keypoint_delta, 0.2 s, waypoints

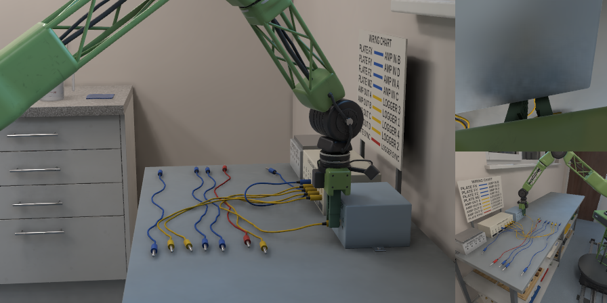R 221 508 1492, -1 100 0, 7 0 -100, 12. Base. Camera 538, 0 22 98, 100 1 0

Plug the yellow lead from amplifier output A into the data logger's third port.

R498499500503500487502500512 B500500500
